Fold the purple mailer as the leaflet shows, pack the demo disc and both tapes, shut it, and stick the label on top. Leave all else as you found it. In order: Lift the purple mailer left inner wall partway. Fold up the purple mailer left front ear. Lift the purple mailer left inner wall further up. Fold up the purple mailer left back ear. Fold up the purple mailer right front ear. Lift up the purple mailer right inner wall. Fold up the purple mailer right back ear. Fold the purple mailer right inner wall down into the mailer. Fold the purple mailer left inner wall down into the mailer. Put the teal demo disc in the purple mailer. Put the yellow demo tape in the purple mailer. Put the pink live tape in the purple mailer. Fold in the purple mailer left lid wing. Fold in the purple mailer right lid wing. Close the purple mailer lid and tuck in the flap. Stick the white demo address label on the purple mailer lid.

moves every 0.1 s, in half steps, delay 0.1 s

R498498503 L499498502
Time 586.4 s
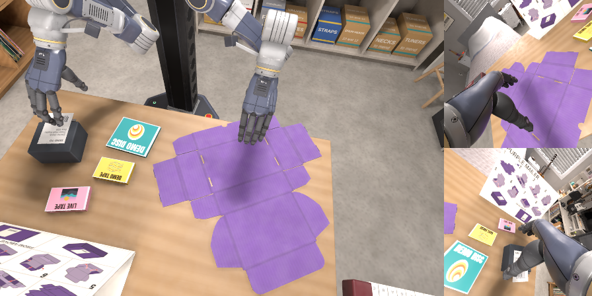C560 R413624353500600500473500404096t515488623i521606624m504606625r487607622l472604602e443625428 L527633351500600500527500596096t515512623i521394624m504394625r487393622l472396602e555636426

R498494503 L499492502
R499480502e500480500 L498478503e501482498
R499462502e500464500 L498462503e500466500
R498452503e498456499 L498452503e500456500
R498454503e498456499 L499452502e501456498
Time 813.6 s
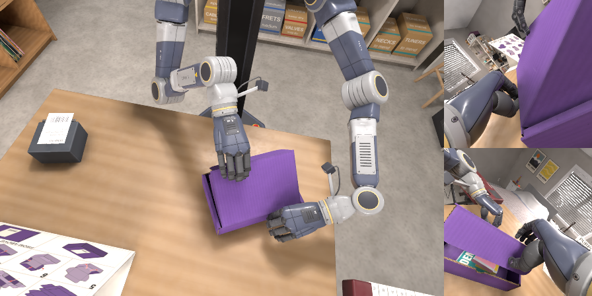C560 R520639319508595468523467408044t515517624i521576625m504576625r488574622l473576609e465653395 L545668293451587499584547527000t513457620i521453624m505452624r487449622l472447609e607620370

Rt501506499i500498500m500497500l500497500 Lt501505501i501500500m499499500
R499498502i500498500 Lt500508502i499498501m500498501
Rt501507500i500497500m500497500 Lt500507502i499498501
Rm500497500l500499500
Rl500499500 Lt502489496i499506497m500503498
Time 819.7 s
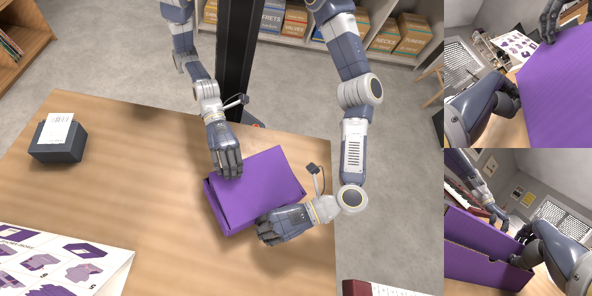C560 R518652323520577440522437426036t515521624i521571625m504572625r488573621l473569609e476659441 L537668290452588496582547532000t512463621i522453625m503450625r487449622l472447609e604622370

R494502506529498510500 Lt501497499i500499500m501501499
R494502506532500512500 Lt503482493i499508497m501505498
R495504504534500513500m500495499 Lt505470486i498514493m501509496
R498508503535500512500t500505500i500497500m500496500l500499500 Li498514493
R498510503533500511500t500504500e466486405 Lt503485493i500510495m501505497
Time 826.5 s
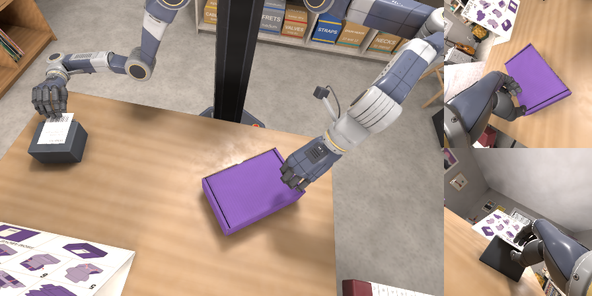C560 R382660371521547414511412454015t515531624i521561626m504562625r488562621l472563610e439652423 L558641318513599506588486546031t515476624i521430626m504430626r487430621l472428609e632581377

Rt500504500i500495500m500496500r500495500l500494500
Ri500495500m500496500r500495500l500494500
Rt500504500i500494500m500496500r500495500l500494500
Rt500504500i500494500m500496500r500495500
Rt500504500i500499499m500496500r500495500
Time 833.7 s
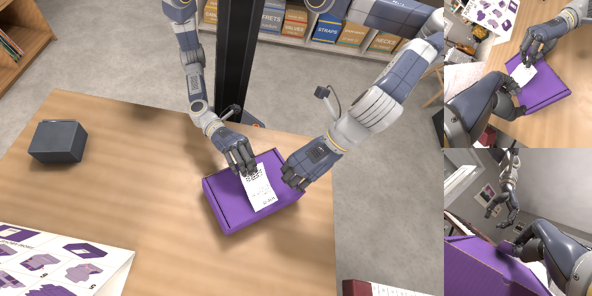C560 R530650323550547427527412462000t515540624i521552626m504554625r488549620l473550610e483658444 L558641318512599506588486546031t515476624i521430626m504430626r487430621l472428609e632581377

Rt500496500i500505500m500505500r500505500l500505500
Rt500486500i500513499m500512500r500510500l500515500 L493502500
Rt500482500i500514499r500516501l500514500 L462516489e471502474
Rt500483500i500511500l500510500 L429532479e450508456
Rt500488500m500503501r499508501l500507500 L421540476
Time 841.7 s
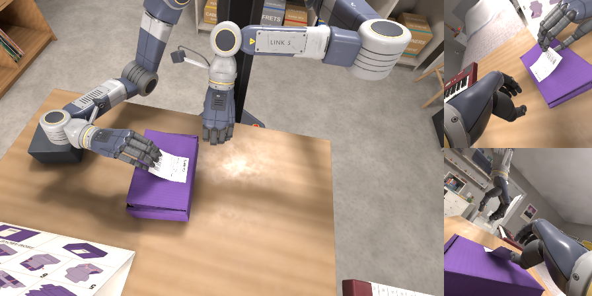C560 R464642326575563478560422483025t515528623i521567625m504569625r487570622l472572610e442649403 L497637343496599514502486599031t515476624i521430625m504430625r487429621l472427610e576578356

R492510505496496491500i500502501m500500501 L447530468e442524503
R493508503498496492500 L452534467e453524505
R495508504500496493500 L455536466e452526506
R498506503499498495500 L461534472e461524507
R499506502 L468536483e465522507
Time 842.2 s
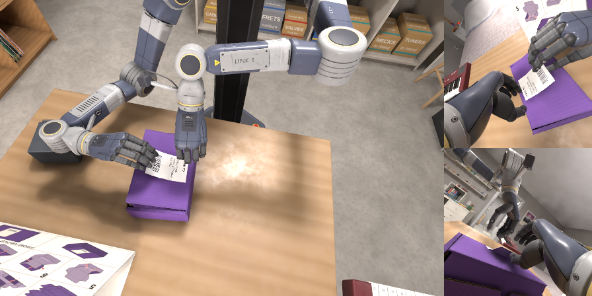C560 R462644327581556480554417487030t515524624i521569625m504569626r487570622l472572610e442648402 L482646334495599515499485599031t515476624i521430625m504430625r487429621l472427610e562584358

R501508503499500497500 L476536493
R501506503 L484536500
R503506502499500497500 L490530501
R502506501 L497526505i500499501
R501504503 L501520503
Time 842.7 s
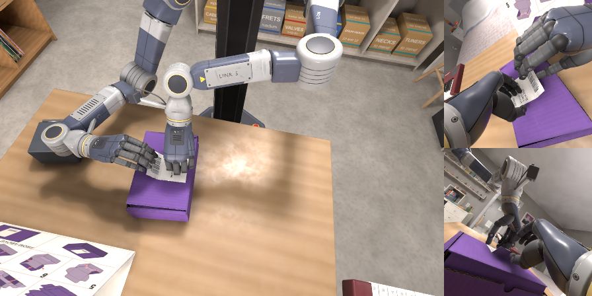C560 R461646327582553480552415487030t515524624i521569625m504569626r487570622l472572610e442648402 L477656332495599514500486599031t515476624i521431625m504430625r487429621l472427610e557589359

L502516504m500499501
L501518505
Li500497501
L503518507503500499500i501496501m500497502
Li501495501m500496502
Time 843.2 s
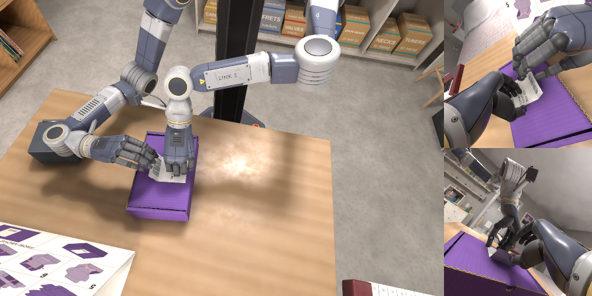C560 R461647327582553480552415487030t515524624i521569625m504569626r487570622l472572610e442648402 L477656331494599512499488599028t515476624i521433625m504433624r487429621l472427610e557589359

Li501494502m500495503
Li501493502
Lm500494503
Li501492502m500493503
R501500498 Li501492502
R502500497 Li501491501m500493503
Li501491501m500492503
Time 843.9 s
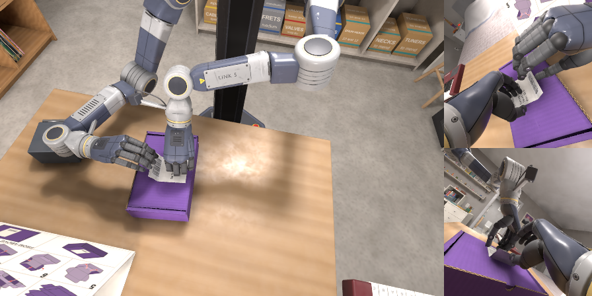C560 R461647327582553480552415487030t515524624i521569625m504569626r487570622l472572610e442648402 L477656331495599512499488599029t515476624i521433625m504432624r487429621l472427610e557589359

Li501490501
Li501490502m499492504
Lm499492504
Lm499491504
R500496500
R498492499 Li501491502
R498488499 Lm500491504
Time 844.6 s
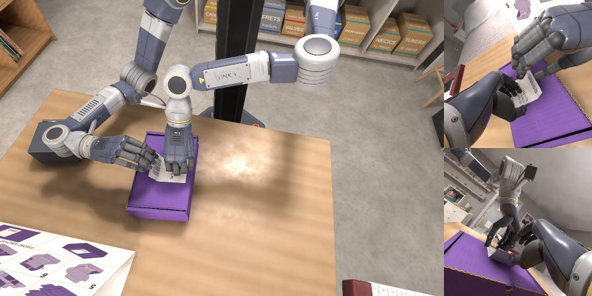C560 R461646327582553480552415487030t515524624i521569625m504569626r487570622l472572610e442648401 L477656332495599512499488599030t515476624i521431625m504431625r487429621l472427610e557589359

R500488500
R500490500 Li501490501
R498490499 Lm500490503
R498488499
R500488500
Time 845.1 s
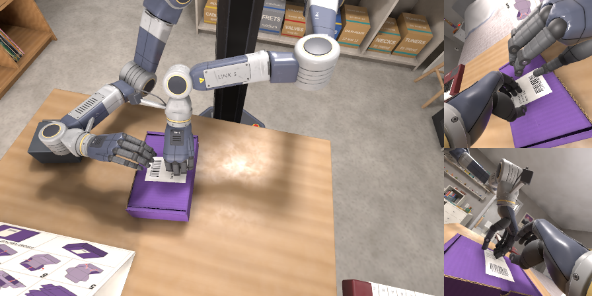C560 R461643326582553480552415487030t515524624i521569625m504569626r487570622l472572610e441648401 L477656332495599512499488599031t515476624i521430625m504431625r487429621l472427610e557589359

R500490500 Lm501490503
R498490499
R497490501
R497490501
R498490499 Li500491501
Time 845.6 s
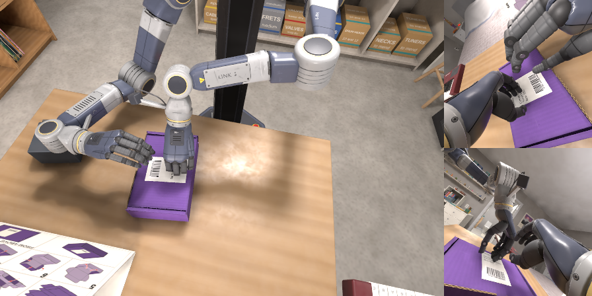C560 R460640327582553480552415487030t515524624i521569625m504569626r487570622l472572610e441647401 L477656332495599512499488599031t515476624i521430625m504431625r487429621l472427610e557589359

R498490499 Lm500489503
R500490500
R499490502 Lm501489504
R497490501 Lm501489504
R498490499
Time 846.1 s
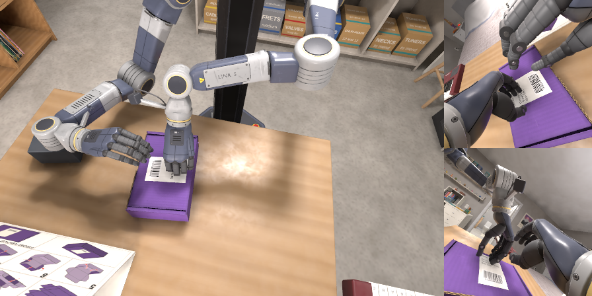C560 R460637327582553480552415487030t515524624i521569625m504569626r487570622l472572610e440647400 L477656332495599512499488599031t515476624i521430625m504430625r487429621l472427610e557589359

R498490499
R498490499 Li500492501
R500494500
hold
hold
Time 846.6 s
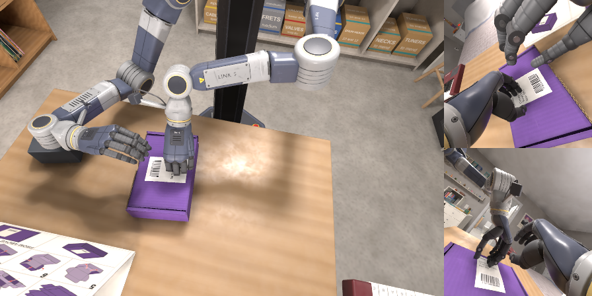C560 R459636327582553480552415487030t515524624i521569625m504569626r487570622l472572610e440646400 L477656332495599512499488599031t515476624i521430625m504430625r487429621l472427610e557589359

R472484509
R442470519t500496500i500504500m500504500r500503500l500504500
R433468530501506503500t500490500i500510500m500510500r500510500l500510500e459480518 Lm501488504
R441474540503512507500e464492541 L503518502i499493502
R451476555507520511500e476506560 L503510502
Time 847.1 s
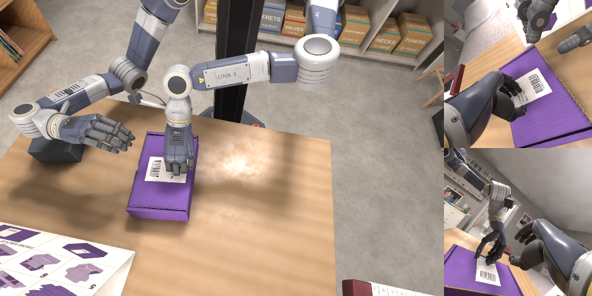C560 R446629333580555476553417484046t515516624i521577626m504577626r487578622l472580610e433643404 L477656332495599512499488599031t515476624i521430625m504430625r487429621l472427610e557589359

R459480564511526513500e491516569 L499502502
R462482571510530515500e499518572 L487494502504500498500
R463484573511530516500e499514572 L473488502i500497500m500491503
R463484573511530516500e501510564 L465492505502502497500i501504499m500495502
R465484574511530516500e509508552 L466502506i501506499m500501500
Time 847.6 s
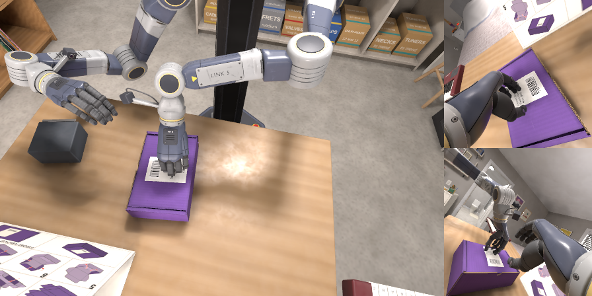C560 R434625350562569463557428461050t515514624i521579626m504579626r487580622l472582610e432647423 L471654332497599514499486599039t515476624i521424627m505419629r487429621l472427610e551588361

R465484574511530516500e509506543 L481512505i500506499m499509497
R466482573510530518500e507502539 L496520502500500500500i500503499m499510496
R466482573510530518500e505502531 L502520504m500508497
R467486567510528515500 L502514504m500505499
R480492542507516509500 L501508505
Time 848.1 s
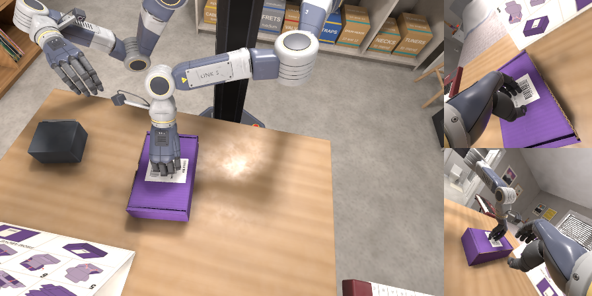C560 R423622370538581455552441438050t515514624i521579626m504579626r487580622l472582610e434649433 L469657332498599513500487599031t515476624i521431625m504431625r487429621l472427610e547590363

L500500507
L487488506
L474480505m500498500
L469486505
L471502506
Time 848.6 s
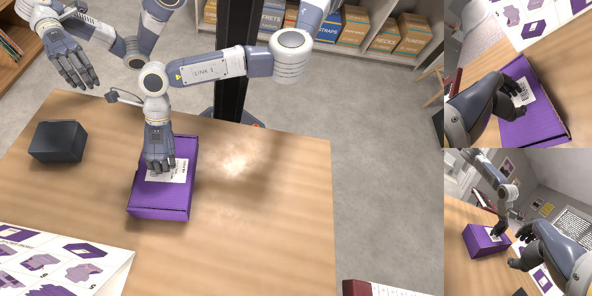C560 R422621371537582456552443437050t515514624i521579626m504579626r487580622l472582610e434648433 L463654332498599514500486599031t515476624i521430625m504431625r487429621l472427610e542589365

L481516505
L495520501
L502514501
L503510502m500499501
L502504504m500499501
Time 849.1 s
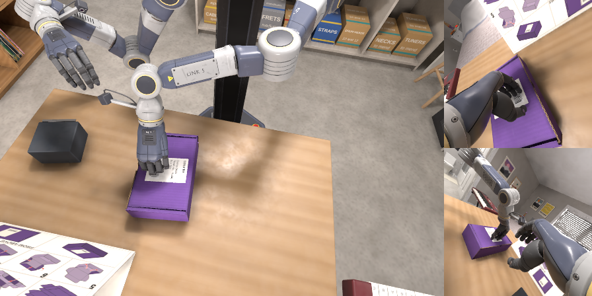C560 R422621371537582456552443437050t515514624i521579626m504579626r487580622l472582610e434648433 L461657332498599514500486599030t515476624i521432625m504431624r487429621l472427610e539591367

L504492505e503488499
L511462513m500498501
L520430521500500504500t500505500i500494500m500494500r500495500l500495500
L537424527497502505500t500509500i500490500m500490500r500491500l500491500
L558434528495504504500i500492500m500492500e565460469
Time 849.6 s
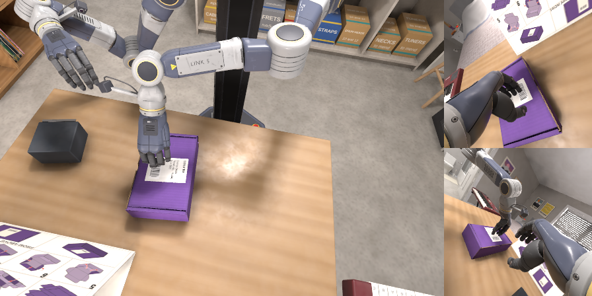C560 R422621371537582456552442437050t515514624i521579626m504579626r487580622l472582610e434648433 L465645336496599513501487599041t515481624i521425625m504425625r487425622l472423610e546584363

L578452526495506501500e584464469
L594470521494510499500e596470471
L604478520492512498500r500499500e602476477
L606482521492512498500e604476485
L604482520491510499500e602480493
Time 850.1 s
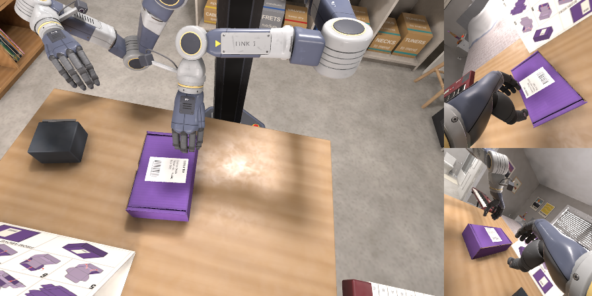C560 R422621371537582456552442437050t515514624i521579626m504579626r487580622l472582610e434648433 L489637342496600506509495599050t515485624i521421625m504421625r487420621l472419610e572576357

L604482520491510499500e604480502
L604482520492512498500e603478510
L604482520492512498500e607478520
L604480520492512498500e611482529
L604480520492512498500e611482541
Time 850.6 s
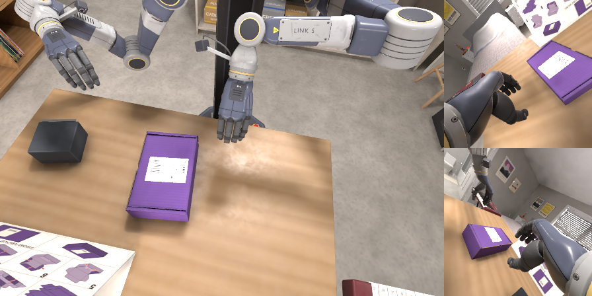C560 R422621371537582456552442437050t515514624i521579626m504579626r487580622l472582610e434648433 L517632347497600497520503598050t515485624i521421625m504421625r487420621l472419610e601570361

L604482520491512499500e614484554
L598484519491510499500e611488564
L562490514494506499500
hold
hold
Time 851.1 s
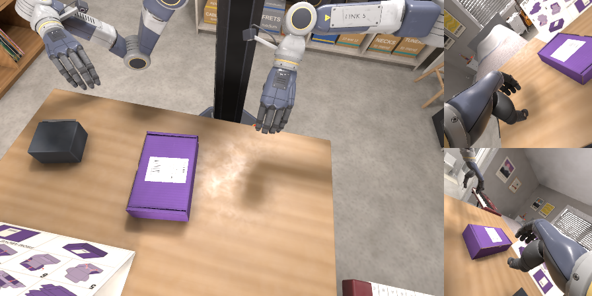C560 R422621371537582456552442437050t515514624i521579626m504579626r487580622l472582610e434648433 L537628350497600491527510596050t515485624i521421625m504421625r487420621l472419610e623568372

hold
hold
R502498504
R501498505
R501498505
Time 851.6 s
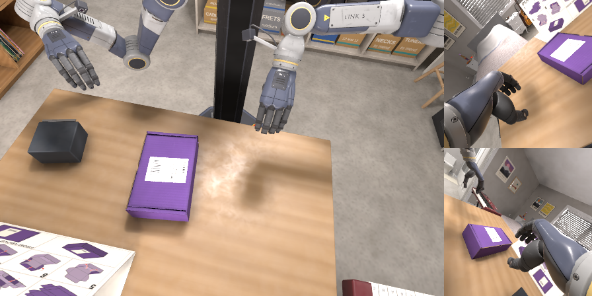C560 R422621371537582456552442437050t515514624i521579626m504579626r487580622l472582610e434648433 L536628350498600491527509596050t515485624i521421625m504421625r487420621l472419610e622568372

hold
hold
hold
hold
hold
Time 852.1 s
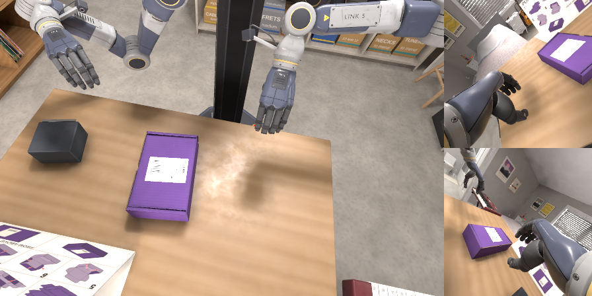C560 R422621372537582456552442437050t515514624i521579626m504579626r487580622l472582610e434648434 L536628350498600491527509596050t515485624i521421625m504421625r487420621l472419610e622568372

hold
hold
hold
hold
hold
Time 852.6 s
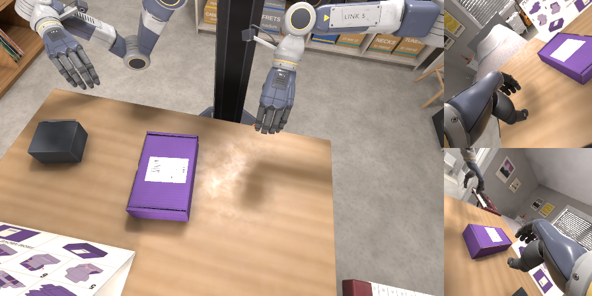C560 R422621372537582456552442437050t515514624i521579626m504579626r487580622l472582610e434648434 L536628350498600491527509596050t515485624i521421625m504421625r487420621l472419610e622568372

done
